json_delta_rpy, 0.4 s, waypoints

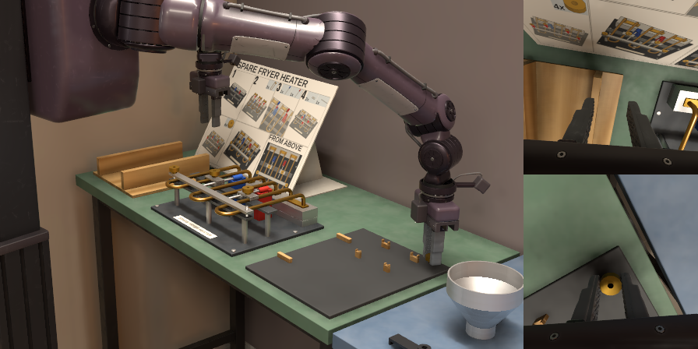R 527 -505 33, 0 0 -100, -57 -82 0, 24. L 613 213 152, 0 0 -100, -11 -99 0, 38. Base. Camera -755 -1248 702, 69 65 -33, 68 -73 0

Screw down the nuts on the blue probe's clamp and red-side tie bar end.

{"right": {"position": {"x": -4.2, "y": 5.9, "z": 78.2}, "rotation": {"roll": 0.0, "pitch": -0.2, "yaw": 4.0}, "grip": 0.00}, "left": {"position": {"x": -25.0, "y": -27.2, "z": -1.2}, "rotation": {"roll": 0.1, "pitch": 0.0, "yaw": 35.2}}, "base": {"forward": 0.0, "left": 0.1, "turn_left": 0.0}}
